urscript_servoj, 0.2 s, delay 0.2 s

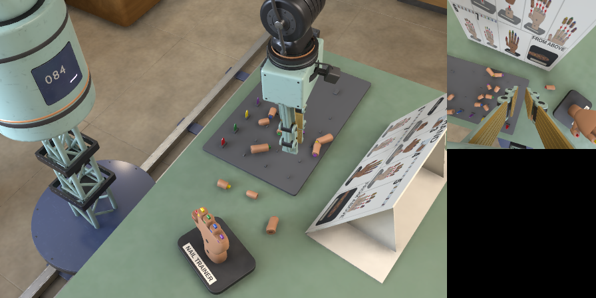R joints -11 48 119 8 10 -5, 703 138 170, 6 4 -100, 14 -99 -3, 22. Torso joints 329. Base. Camera 972 -484 968, -37 51 -78, 84 55 -5
servoj([-0.1913, 0.8442, 2.0690, 0.1441, 0.1674, -0.0918])
rq_move(223)
set_torso([0.329])
set_base([0.000, 0.000, 0.0000])

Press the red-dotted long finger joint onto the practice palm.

servoj([-0.1632, 0.8655, 2.0906, 0.1320, 0.1064, -0.4208])
